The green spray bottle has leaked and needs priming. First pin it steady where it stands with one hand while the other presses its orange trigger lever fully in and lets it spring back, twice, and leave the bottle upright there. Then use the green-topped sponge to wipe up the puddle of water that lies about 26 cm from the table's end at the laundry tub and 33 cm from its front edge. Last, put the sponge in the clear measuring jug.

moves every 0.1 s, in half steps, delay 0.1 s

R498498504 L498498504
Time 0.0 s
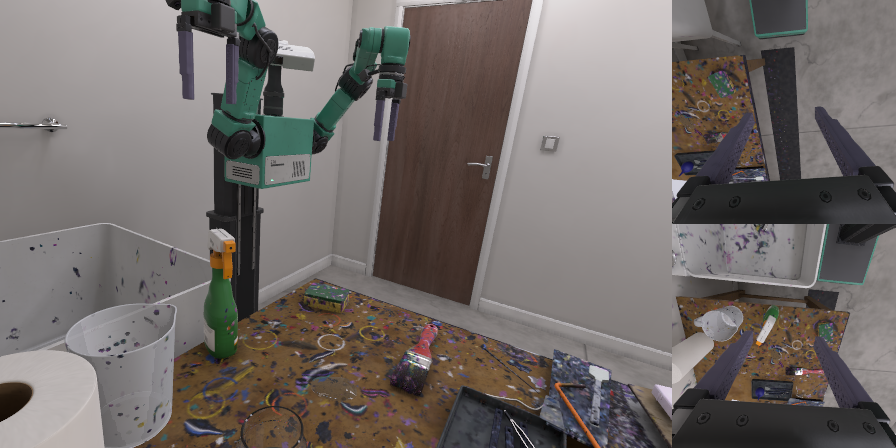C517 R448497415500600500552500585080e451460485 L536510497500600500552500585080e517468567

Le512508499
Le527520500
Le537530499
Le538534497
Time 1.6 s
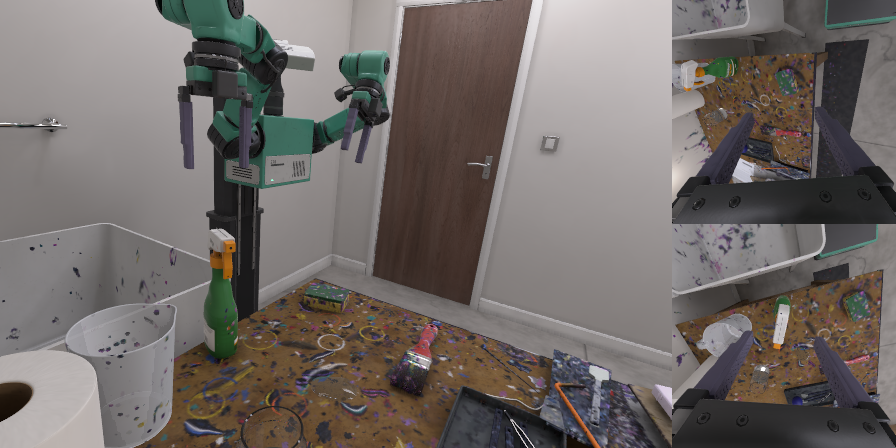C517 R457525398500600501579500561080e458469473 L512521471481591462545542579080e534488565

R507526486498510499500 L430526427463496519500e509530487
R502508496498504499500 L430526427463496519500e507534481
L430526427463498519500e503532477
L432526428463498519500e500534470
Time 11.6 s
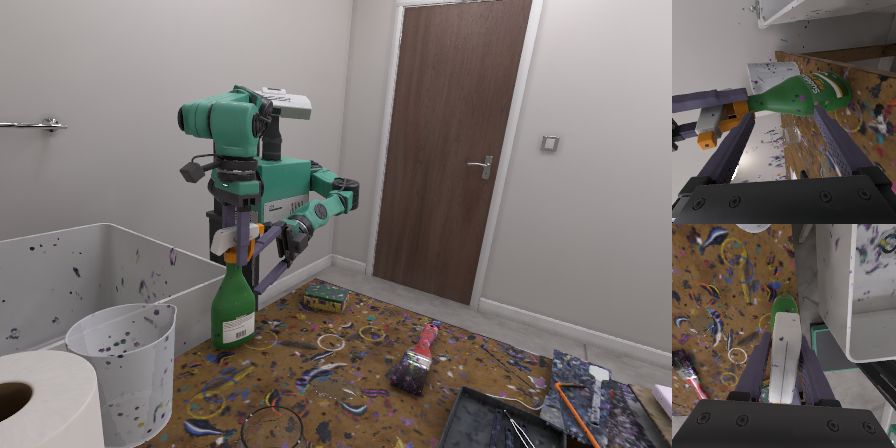C517 R463565402500600498429501571033e451498477 L469575410460530413513595527079e515556534

L498498499
R502502514 L503498508
R497502510 L509496521
R495500504 L516496531
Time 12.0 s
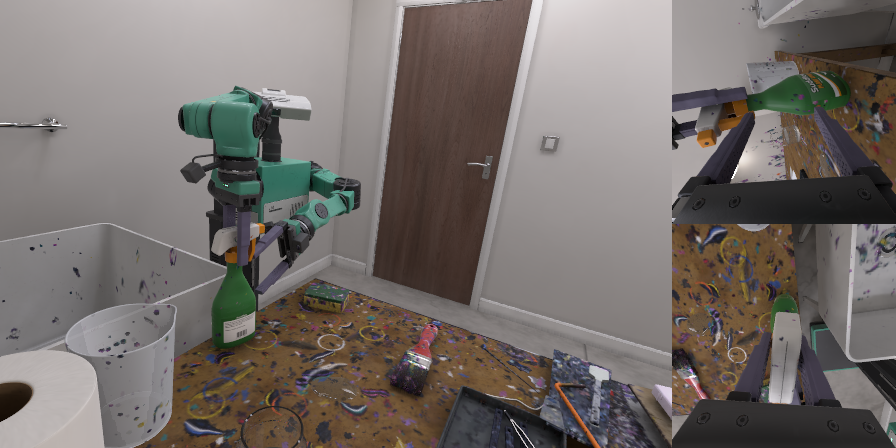C517 R463565402500600499429501570033e451499477 L470575412460530413513595527079e516556535

R496500503 L515496532
R497500501 L509498521
L503498508
R498500504 L494498495
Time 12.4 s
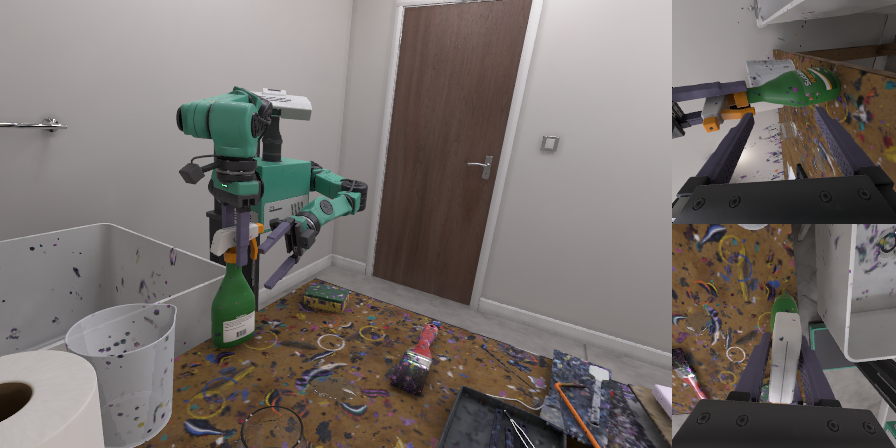C517 R463565402500600500428500570033e451499475 L473574417461531413513595528080e522557539

R499500506 L489498487
R502500510 L483498480
R502500510 L483498476
R504500513 L484500478
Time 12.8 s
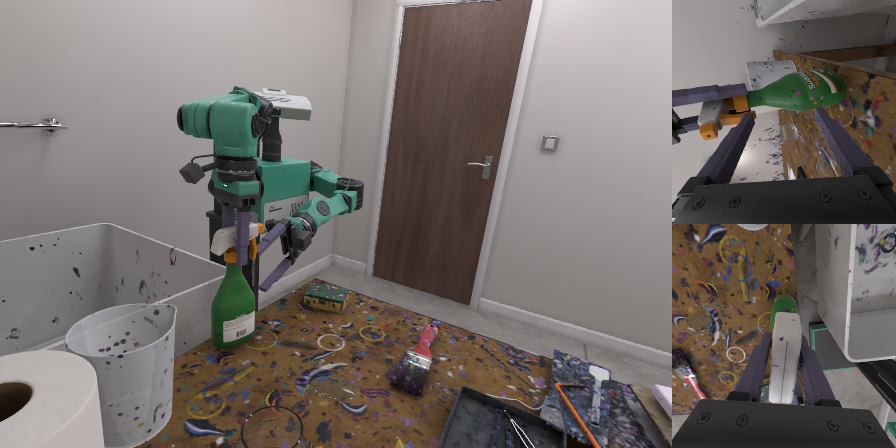C517 R463565402500600499429501570033e451499476 L471575413461531414513595528079e519556536

R505500516 L489500483
L495500488
hold
hold
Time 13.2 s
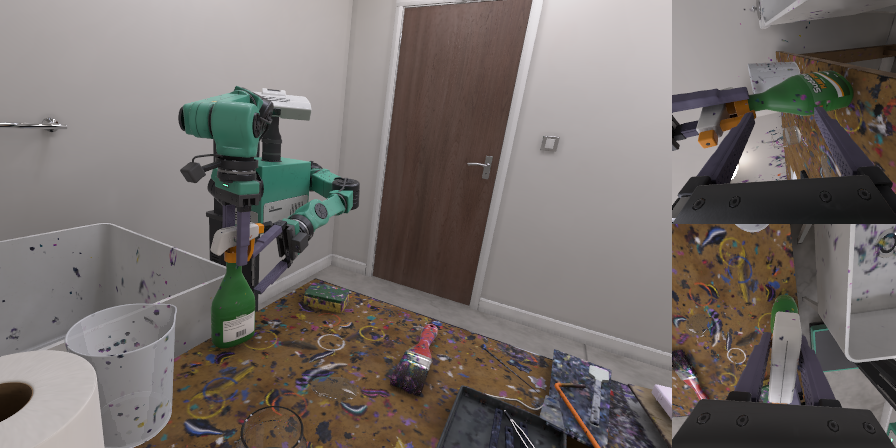C517 R463565402499600498429501571033e452499477 L469574411459529413513596526079e515556534

hold
R502500513 L502500505
R502500510 L509498521
R499500506 L518494539
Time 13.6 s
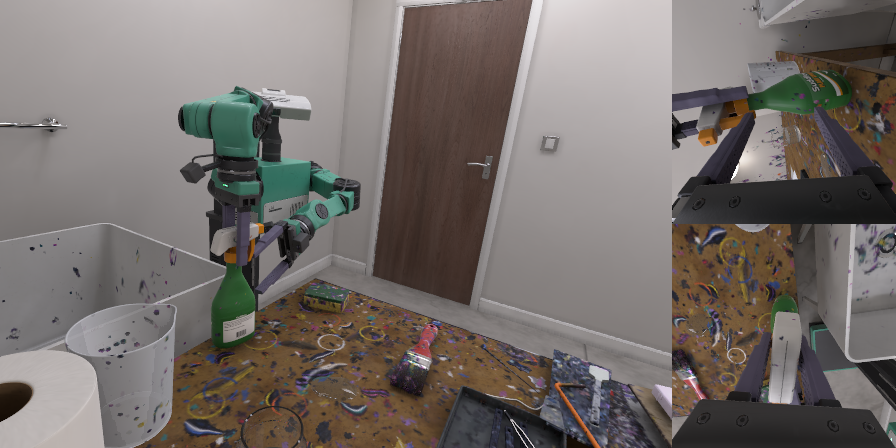C517 R463565402499600499429500570033e452499476 L470575412460529413513596526079e516556535

R498500504 L525490556
L534482574e562496555
R497500501 L538472587e568490569
R499500502500506500500 L539468595e564488576
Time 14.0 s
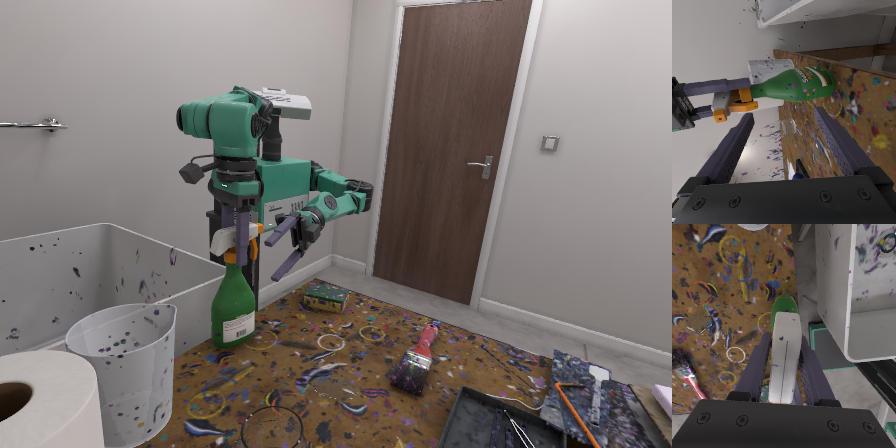C517 R463565402500600500428500570033e451499476 L477572424461531413513595528080e527558543

R499498502500514500500 L539472597e558486582
R497494501501524498500 L538476601e552480586
R497492501501532498500 L535480602e545480596
R498490504500538500500 L534484603e536480600
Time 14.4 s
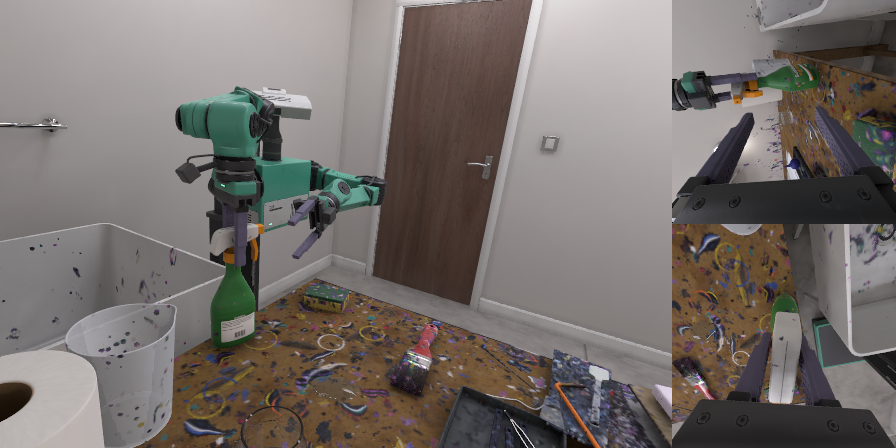C517 R462565401500600500438500579033e452499475 L485566445461531413513595528080e540556561

R499488502499538502500 L535488606e529478605
R499488502499538502500 L535490606e519476611
R497490501498536499500 L533492601e507470612
R496492498498528499500 L524492583e497466593
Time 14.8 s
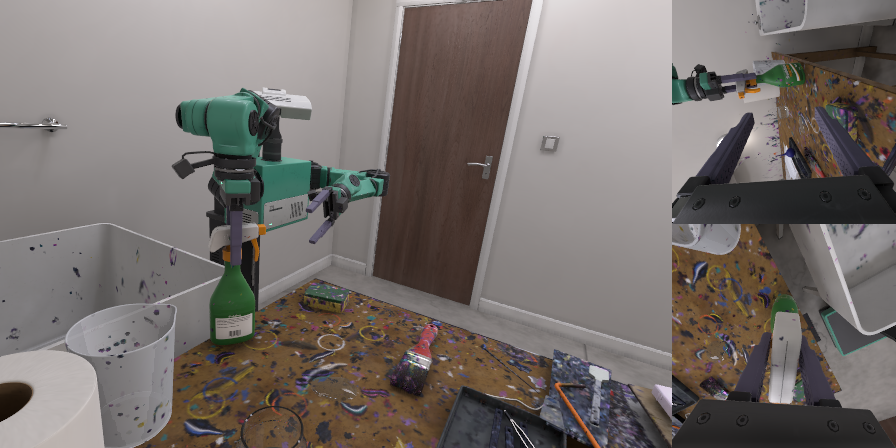C517 R462564401500600500463500593033e455501475 L493564466461531413513595528080e546552584

R496492500500522500500 L515494562
R496494498500518500500 L513496549
R498494499500516500500 L513498548e482444556
R497494501499518502500 L518494552498500499500e469412558
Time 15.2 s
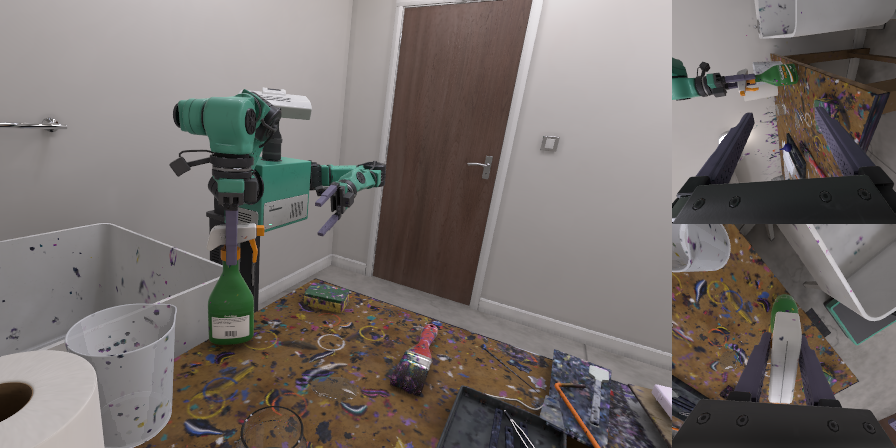C517 R462563400500600500478500597033e456502475 L497563478461531413513595528080e544547600

R497494501497522501500 L519492559e461422561
R497494501498524499500 L518496566e460454560
R497494501500528500500 L517496558502502501500e468480553
R495494497500534500500 L513498548e474494541
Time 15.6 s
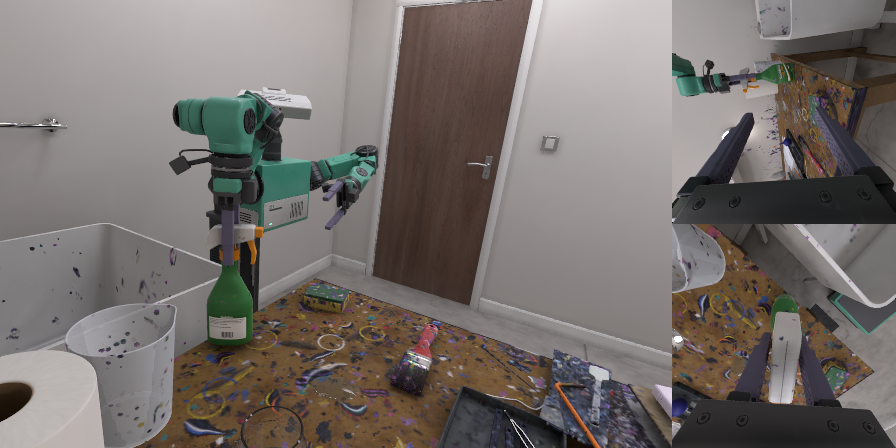C517 R461563400500600500494500600033e457502474 L502562489462530413513595527080e537533614

R497494494500538500500 L508500531
R496496495500538500500 L502500514
R496496495500538500500
R496494495500538500500e504506493 L498500504
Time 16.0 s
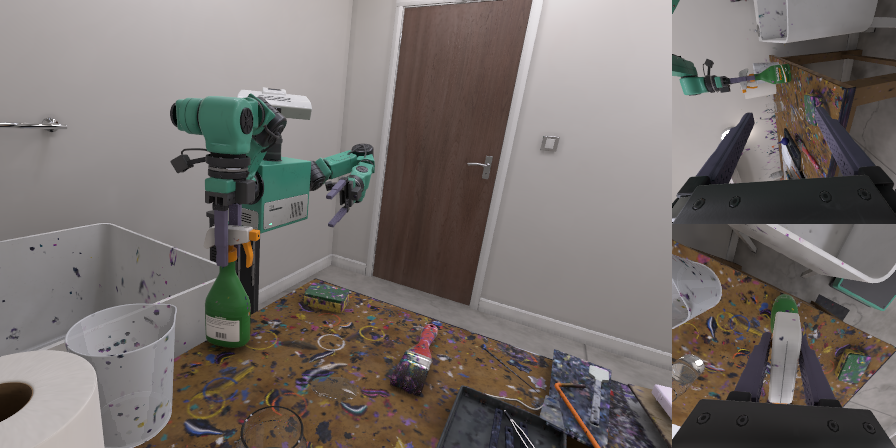C517 R461563398500600500524500597033e459504473 L504562496461531413513595528080e533533621

R496494495500538500500
R495494497500538500500
R495494497499538502500
R495494497497538501500
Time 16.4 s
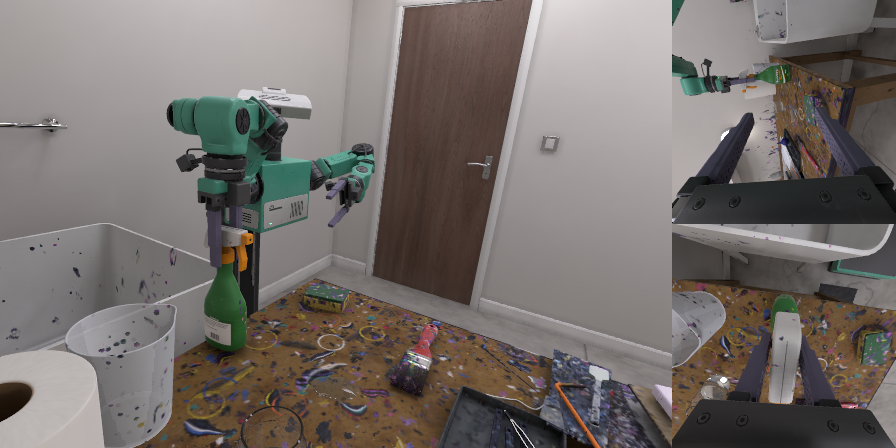C517 R460563397500600501548499588033e460506471 L504562496461531413513595528080e533533621

R497494496498538499500
R495494497500538500500
R495496497500536500500
R496496498500532500500e499506493
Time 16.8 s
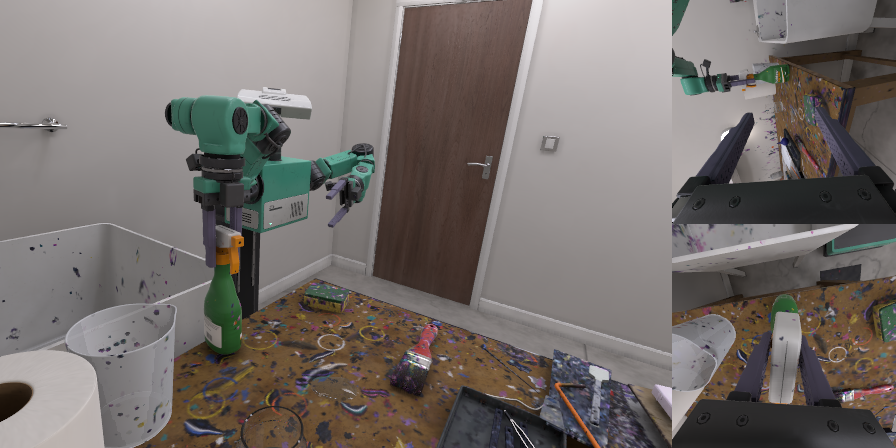C517 R459563395500600500574500567033e462508470 L504562496461531413513595528080e533533621

R498498499500524500500
R497502501500514500500
R497504501500506500500
R498500504500502500500
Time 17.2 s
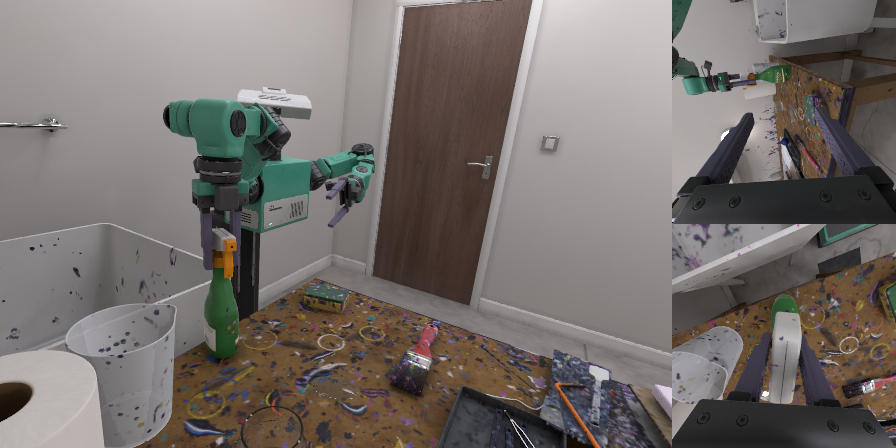C517 R459565394500600500583500555033e462509468 L504562496461531413513595528080e533533621

hold
hold
R498498504500500500500
hold
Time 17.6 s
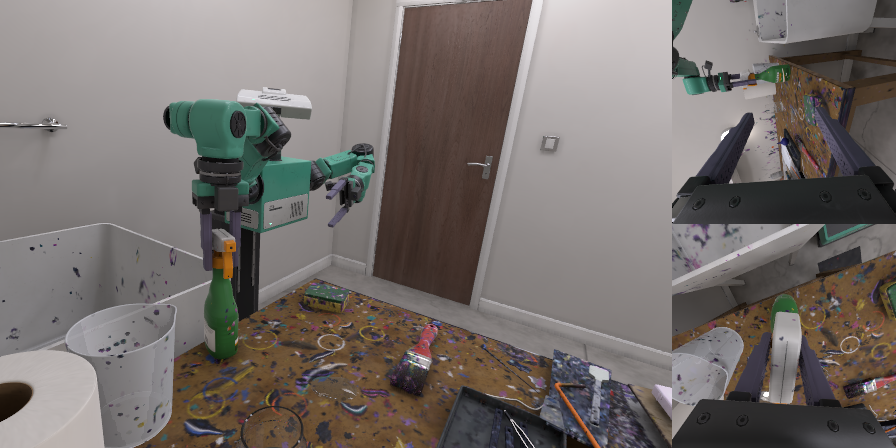C517 R459565394500600500584500555033e463509468 L504562496461531413513595528080e533533621

hold
R499494502
hold
hold
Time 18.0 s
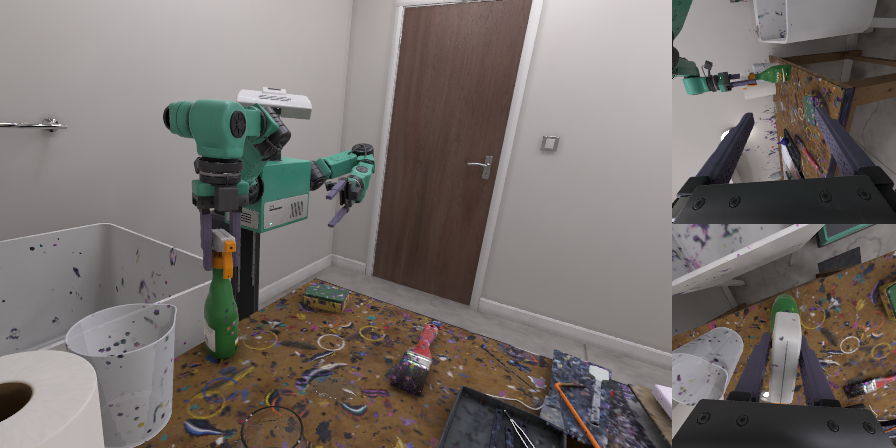C517 R459565394500600500584500555033e463510468 L504562496461531413513595528080e533533621

hold
R498498504498500499524
hold
hold
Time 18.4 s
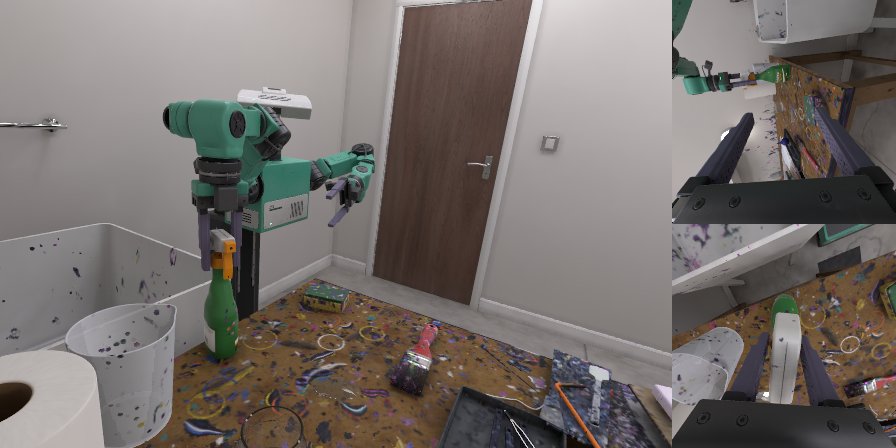C517 R459565394500600500584500555053e463509468 L504562496461531413513595528080e533533621

hold
R499498502
R499488502
R498474504
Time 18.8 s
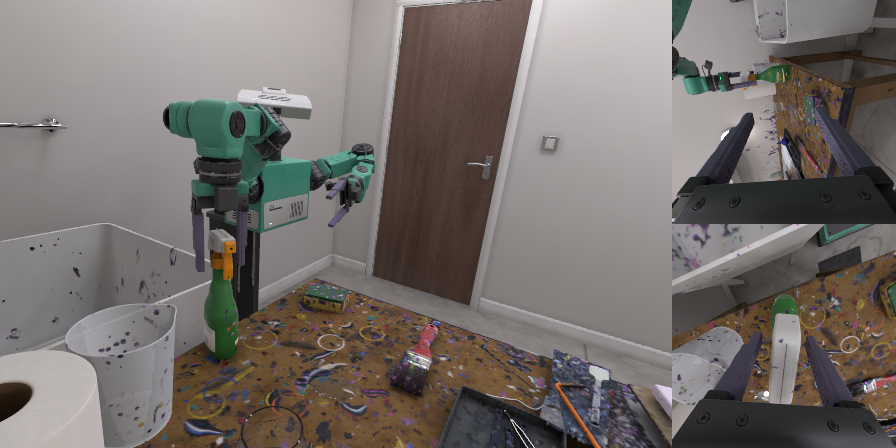C517 R459564394500600500584500555057e463509468 L504562496461531413513595528080e533533621

R498448504
R498420504
R506412510501498503500
R518422521504494505500
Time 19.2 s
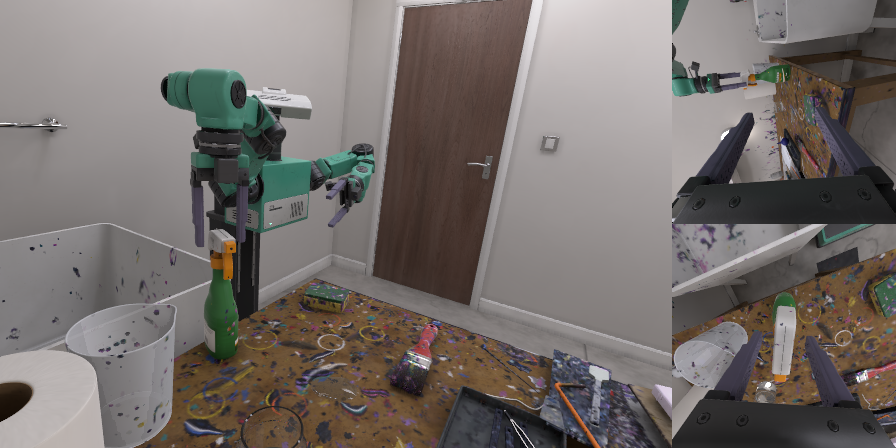C517 R459554394500600499584500555057e460508467 L504562496461531413513595528080e533533621

R538460540508486511500
R556506556512480515500e538504527
R569532567513476518500e554508539
R569538570515476519500e556514540
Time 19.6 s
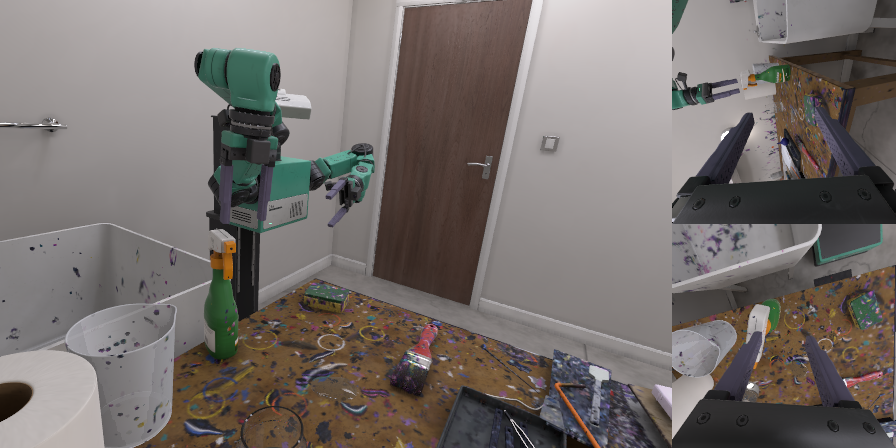C517 R466545402492600504578503562057e462508469 L504562496461531413513595528080e533533621

R568538569515476519500
R564540567515476519524
R563544565513476518500
R562548562514476516500e531524523
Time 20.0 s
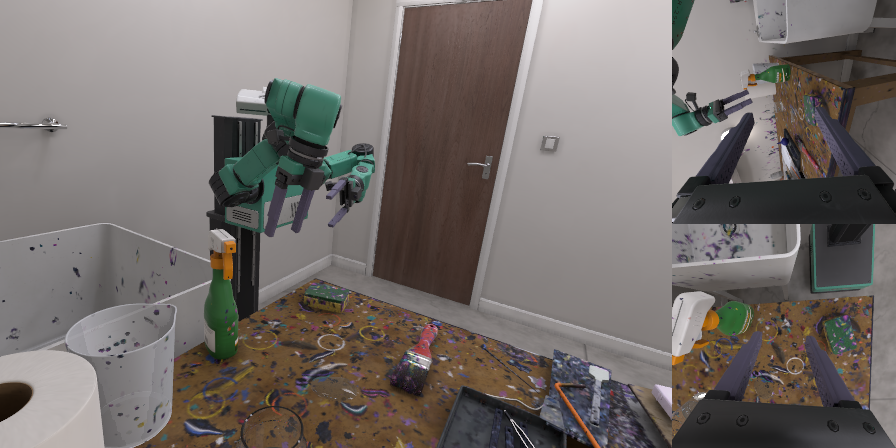C517 R483555418474596512563507578057e474512478 L504562496461531413513595528080e533533621

R561552561516476517500e517516511
R558556557515476519500e519522503
R554562553513476518500e526536502
R550568551513476518500
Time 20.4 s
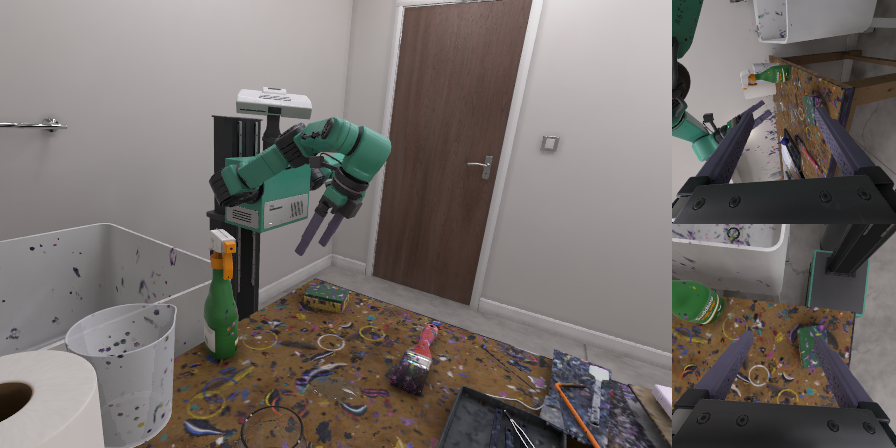C517 R497568430458589516546506589080e480517482 L504562496461531413513595528080e533533621

R546570546513476518500
R543570543514478516500
R532558535511482513500e507544465
R517540523507488508500e489522456
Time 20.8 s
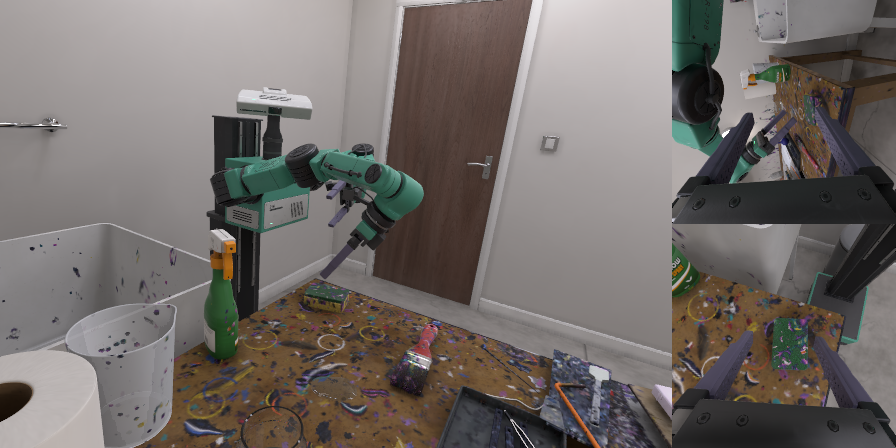C517 R507583440443581516529502596080e486529482 L504562496461531413513595528080e533533621

R508516511e488510467
R503504504501498498500
hold
hold
